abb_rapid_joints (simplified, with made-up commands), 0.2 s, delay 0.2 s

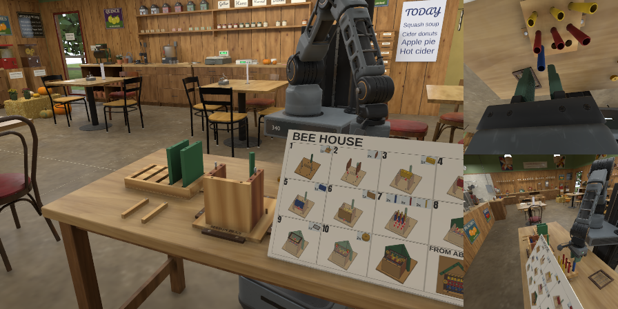R joints -50 35 109 1 36 35, 341 332 156, 0 0 -100, 24 -97 0, 26. Torso joints 578. Base. Camera 1210 562 468, -74 -59 -33, -62 78 -3
MoveAbsJ [-49.6,35.1,109.4,0.6,35.5,35.5], v10, fine, tool0;
g_MoveTo 26.1;
Set_torso [577.8];
Set_base [0.0,0.0,0.0];

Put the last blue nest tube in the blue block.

MoveAbsJ [-49.7,37.9,109.1,-0.1,32.9,36.5], v80, fine, tool0;
